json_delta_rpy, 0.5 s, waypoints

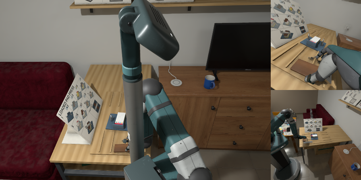R 46 491 70, -38 26 -89, 55 83 0, 49, tips 15 3 125, 15 90 125, 6 44 74. Base. Camera -266 -221 1099, 37 69 -63, 86 -50 -4

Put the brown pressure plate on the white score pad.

{"arm": {"position": {"x": -0.9, "y": 0.3, "z": -39.9}, "rotation": {"roll": 0.0, "pitch": -0.1, "yaw": -0.1}, "thumb": {"thumb_x": 0.0, "thumb_y": -0.2, "thumb_z": 0.0}, "index": {"index_x": 0.8, "index_y": -0.3, "index_z": 0.0}, "middle": {"middle_x": 0.0, "middle_y": 0.1, "middle_z": -0.5}}}
